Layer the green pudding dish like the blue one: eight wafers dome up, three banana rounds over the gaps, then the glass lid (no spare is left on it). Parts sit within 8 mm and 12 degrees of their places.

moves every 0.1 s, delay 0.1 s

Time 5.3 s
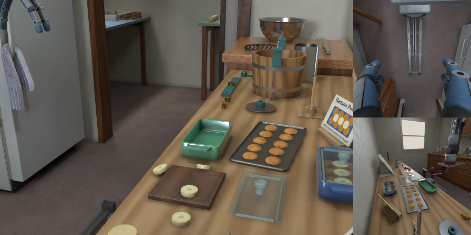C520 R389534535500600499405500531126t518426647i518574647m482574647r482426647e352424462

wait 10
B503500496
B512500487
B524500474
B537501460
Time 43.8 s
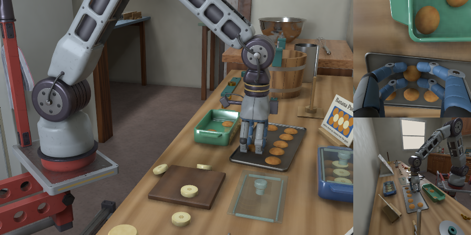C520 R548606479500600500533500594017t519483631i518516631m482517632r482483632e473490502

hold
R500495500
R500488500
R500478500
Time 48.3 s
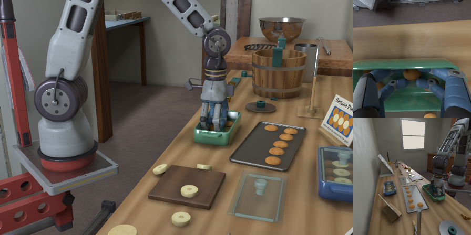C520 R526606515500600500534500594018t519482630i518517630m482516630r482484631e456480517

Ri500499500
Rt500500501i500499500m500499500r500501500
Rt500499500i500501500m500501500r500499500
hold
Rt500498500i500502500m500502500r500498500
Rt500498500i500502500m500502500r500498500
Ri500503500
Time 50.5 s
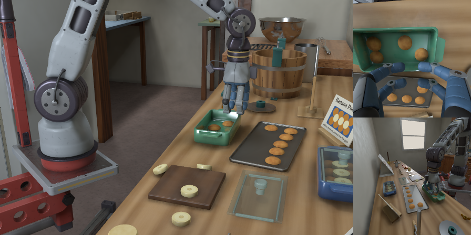C520 R544593514500600500534500594023t519480631i518519630m482519630r482481631e460482517

R552502498
R543508499
R531512499
R517516499
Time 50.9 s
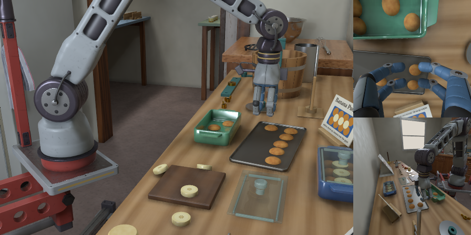C520 R563595513499600500534500594024t519480631i518520630m482519630r482481631e477490516

R507517499
R501511500
hold
R499500500
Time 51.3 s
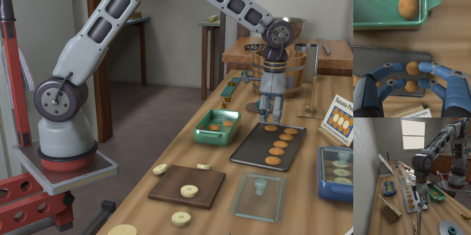C520 R566600513500600500534500594024t519480631i518520630m482519630r482481631e482494516

hold
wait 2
R501505501500504500500t500498500i500502500m500503500r500498500
R501510502500507500500
R501513502500507500500m500502500
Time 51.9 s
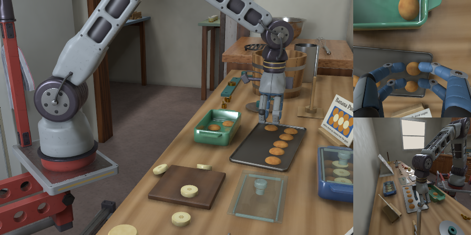C520 R566600513500600500535500594024t519480631i518520630m482519630r482480631e482494516

R500511501500504500500
R500510500
R500509500
hold
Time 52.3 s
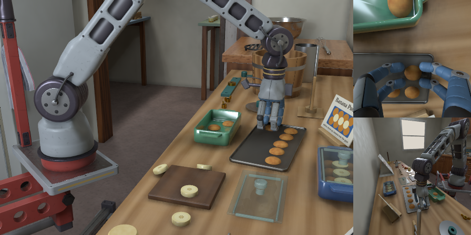C520 R566605514500600500541500591027t519478631i518522631m482521630r482479631e484496516

R500502500
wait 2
Rt500504500i500497500m500497500r500504500
Rt500506500i500495500m500495500r500505500
Rr500505500
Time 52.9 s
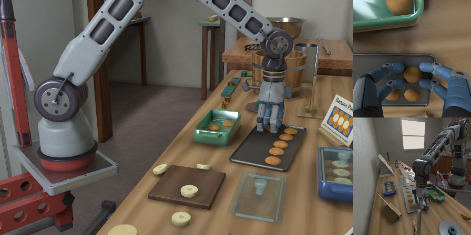C520 R566607514500600500541500591026t519479631i518521630m482521630r482479631e485496516

Rt500503500i500495500m500495500r500505500
Rt500502500i500495500m500499500r500501500
Rt500503500i500501500m500500499
Rt500504500i500501500
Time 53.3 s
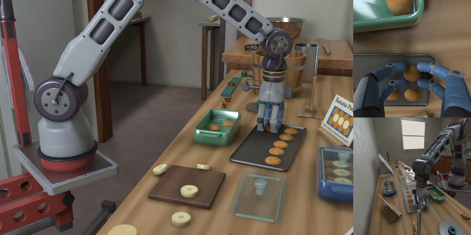C520 R566606514500600500541500591017t519484631i518517631m482518631r482483631e485496516

Rt500504500
Rt500504500
Rm500499500
Rt500504500m500499500
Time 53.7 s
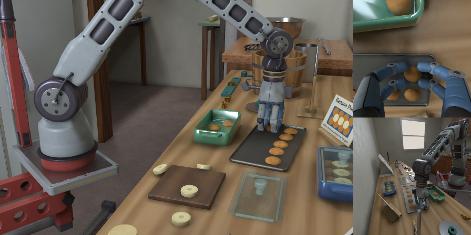C520 R566606514500600500541500591015t519487631i518518631m482520631r482483631e485496516

Rm500499500
hold
Rt500504499
hold
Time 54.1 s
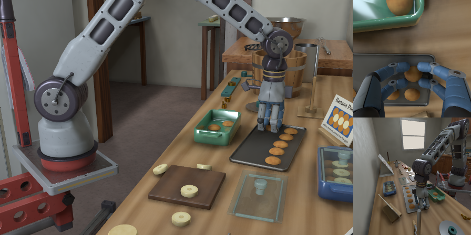C520 R566606514500600500541500591014t519489632i518518631m482521631r482483631e485496516

hold
hold
Rt500503499m500499499
hold
Rt500503499
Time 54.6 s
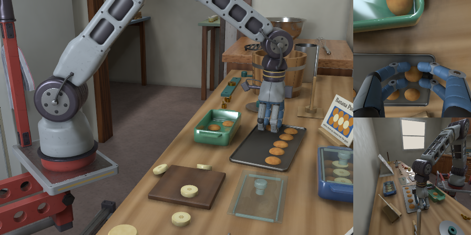C520 R566606514500600500541500591012t519490631i518518631m482521631r482483631e485496516

hold
hold
Rm500499500
hold
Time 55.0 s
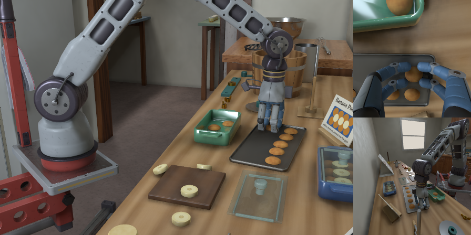C520 R566606514500600500541500591011t519491631i518518631m482522631r482483631e485496516

Rt500503500
Rt500498499i500499499m500499499
Rt500499498i500497498m500496498r500503498
Rr500503499
Rm500497499
hold
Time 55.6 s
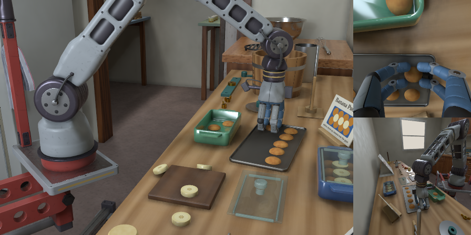C520 R566607514500600500541500591011t519490630i518517630m482521631r482483631e485496516

hold
Rt500499500i500499500r500502499
Rt500494500i500502500m500500499r500498499
Rt500489501i500506501m500502500r500494500
Rt499488501i500507501m500503500r500493500
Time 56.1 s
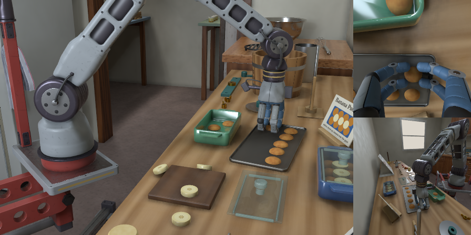C520 R566607514500600500541500591013t519488630i518517630m482521630r482483630e485496516

Rt500491502
Rt500494501i500504500
Ri500503500
Rt500497500i500501500
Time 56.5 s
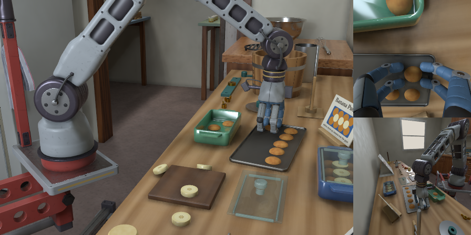C520 R566606514500600500541500591031t519477631i518523631m482524630r482477631e485496516

hold
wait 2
Rt499500500i500499500
R501501500500503500500t499501500
R503501501500507500500
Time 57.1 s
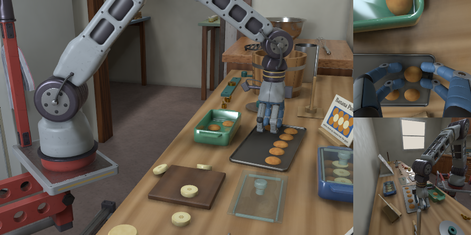C520 R566607514500600500541500591034t518474631i518524630m482524630r482476631e485496516

R503500501500508500500t500501500
R502500501500505500500t500501500
hold
Rt501501500
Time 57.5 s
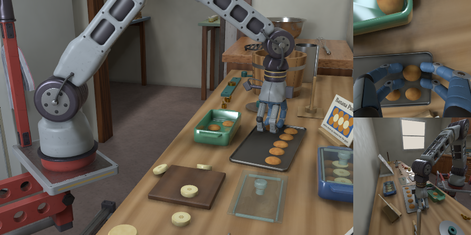C520 R567607514500600500549500587032t518475630i518523630m482524630r482476630e485497516

hold
Rt500502500i500499500m500499500r500502500
Rt500505500i500496500m500495500r500505500
hold
Rt500504500i500496500m500495500r500505500
Ri500496500m500495500r500505500
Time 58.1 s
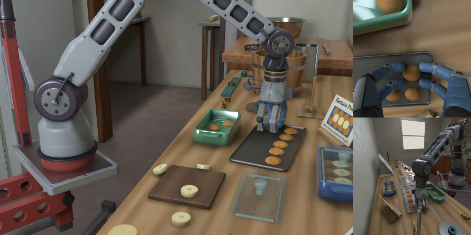C520 R567607514500600500549500587024t518480631i518520630m482520630r482480630e485497516

Rt500502500i500496500m500495500r500505500
Rt500503500i500496500m500495500r500505500
Rt500499500i500499500m500499500r500501500
R500501500t500500499i500498499m500498499r500502498
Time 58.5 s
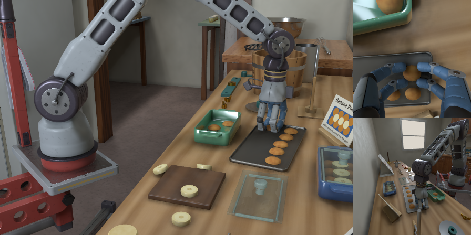C520 R567606514500600500549500587019t518482631i518517631m482516631r482484631e485497516

hold
hold
Rr500502499
hold
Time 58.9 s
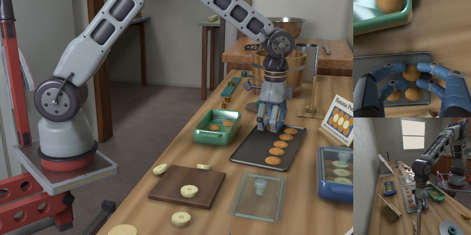C520 R567607514500600500549500587020t518481630i518517630m482516630r482484630e485497516

hold
R500494500
R500487500
R500477500
R497472499
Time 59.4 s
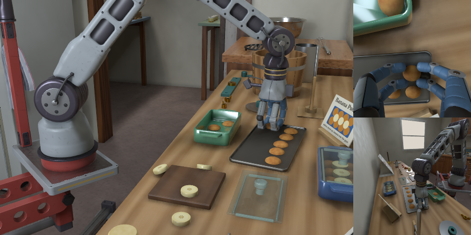C520 R567604514500600500549500587020t518481630i518517630m482516630r482484630e484496516

R483472496500498500500
R465479493500496500500
R452488491500495500500
R446495489500494500500
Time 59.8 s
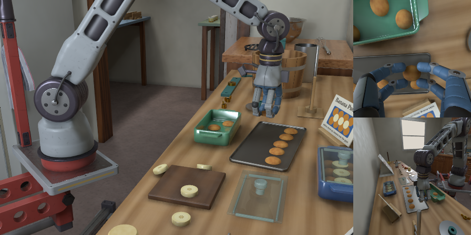C520 R561594513500600500547500588020t518481630i518517630m482516630r482484630e476490516

R443499489500493500500
R443500489500493500500
R447500490500494501500
R454501491500495501500
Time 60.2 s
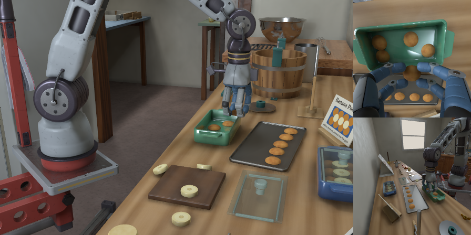C520 R538593508501600500539500592020t518481630i518517630m482516630r482484630e458481515

R467504494500496501500
R481507496
R492506498
hold
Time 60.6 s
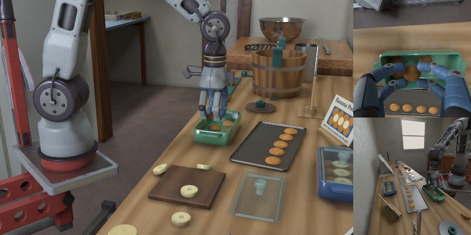C520 R524595506500600500533500594020t518481630i518517630m482516630r482484630e447477514

hold
hold
hold
R500509501
R499518502
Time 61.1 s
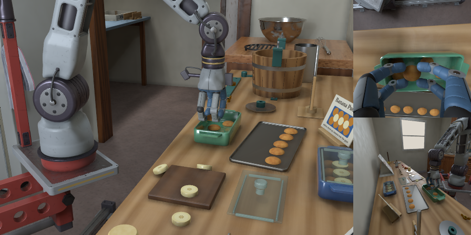C520 R523595506500600500533500594020t518481630i518517630m482516630r482484630e447477514

R499522502
R499518501
R500516501
R500512503
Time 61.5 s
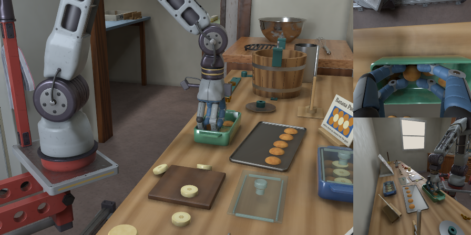C520 R523603506500600500533500594020t518481630i518517630m482516630r482484630e452478514

R502507508
R505503514
R506501517
R506500518
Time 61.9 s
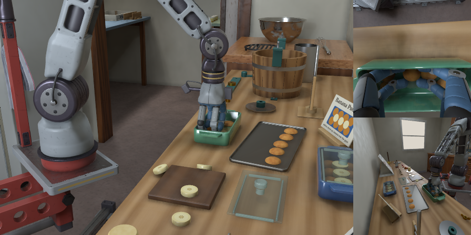C520 R524606510500600500533500594020t518481630i518517630m482516630r482484630e454479515

R505499516
R505500514
R503500509
R501500504500500501500
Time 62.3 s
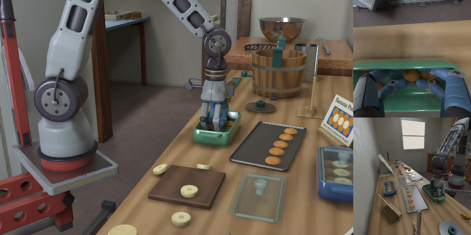C520 R526606516500600500533500594020t518481630i518517630m482516630r482484630e456480517

R499499500502500506500
R499499498504500512500
R499498498506500515500
R499498498505500514500
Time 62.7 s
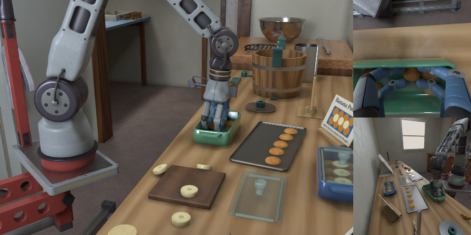C520 R526605516489599503534500594020t518481630i518517630m482516630r482484630e459481517

R499499498503500509500
hold
hold
R500500500
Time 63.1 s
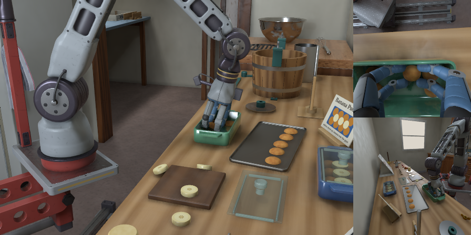C520 R525605516479597507534500594020t518481630i518517630m482516630r482484630e465484515

hold
Rm500499500r500501500
Ri500499500m500499500r500501500
Rt500499500i500501500m500501500r500499500
hold
Rt500498500i500502500m500502500r500498500
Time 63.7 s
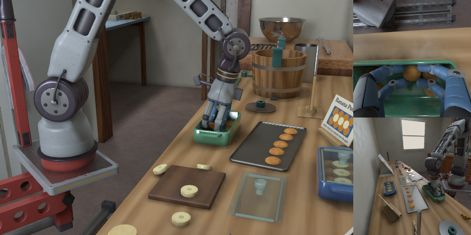C520 R525605516479597507534500594021t518481630i518517631m482516631r482483631e465484515

Rt500499500m500503500r500498500
Rr500498500
Rt500501500
Rm500501500
hold
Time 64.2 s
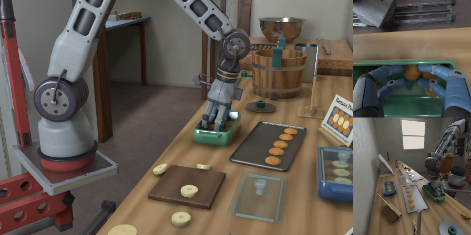C520 R525605516479597507534500594023t518480630i518519631m482519631r482481631e465484515

hold
R501492500
R501482499
R504472498
R508468495
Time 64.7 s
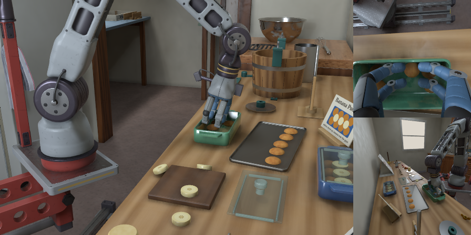C520 R526600516479597507533500594023t518481630i518519631m482519631r482481631e464483515

R521476486499501497500
R533488475498502495500
R541498468498503494500
R543500466497503493500
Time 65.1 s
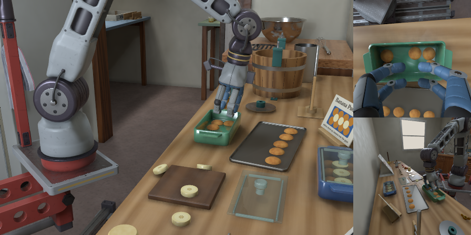C520 R535592509483598506535500594023t518481630i518519631m482519631r482481631e463483514

R543501466497503493500
R543501467497502493500
R543502467497502493500
R541502468497503493500
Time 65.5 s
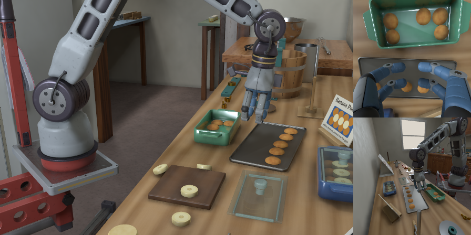C520 R553593495492600503538500592023t518481630i518519631m482519631r482481631e473488509

R533508474498503494500
R524514481498502495500
R513518491
R504517497
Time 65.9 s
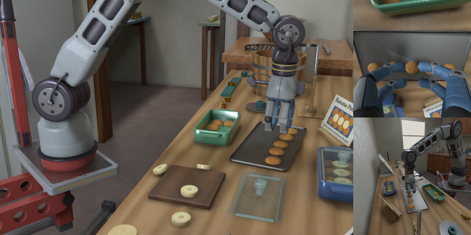C520 R565596485499600500541500591023t518481630i518519631m482519631r482481631e481494504

R500511500
hold
hold
hold
hold
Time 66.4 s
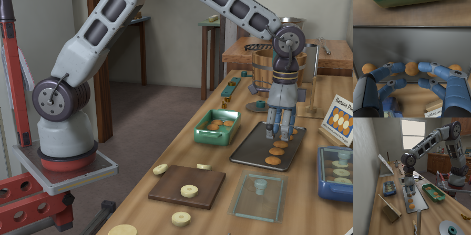C520 R566600485500600500542500591023t518481630i518519631m482519631r482481631e483496503

R500507499500502500500t500498500i500502500m500502500r500498500
R500514499500503500500
R500517499500503500500i500502500r500498500
R500513500
R500508500
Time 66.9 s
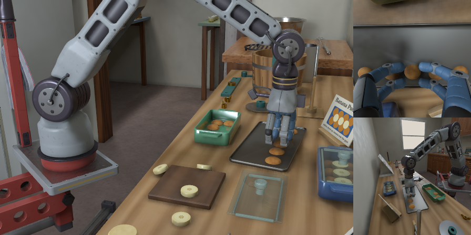C520 R566605485500600500544500590026t518479630i518521631m482521631r482479631e484497503

hold
R500501500
hold
hold
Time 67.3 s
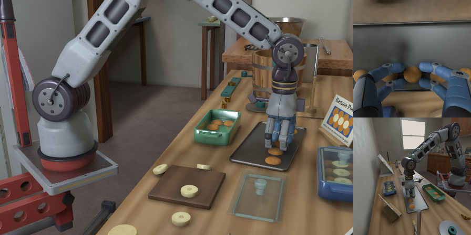C520 R566607485500600500545500589027t518479630i518521631m482521631r482479631e485498503

Rt500504500i500497500m500496500r500503500
Rt500506500i500495500m500495500r500505500
Rm500495500
Rt500503500i500495500m500495500r500505500
Rt500497500i500495500m500499500r500500499
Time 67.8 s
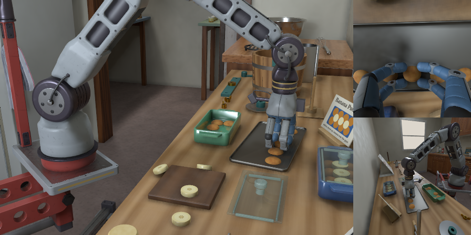C520 R566607485500600500545500589017t518484631i518517630m482518631r482482631e485498503

Rt500498500i500499500r500501499
Rt500500499i500498498m500497498r500503498
Ri500499499
hold
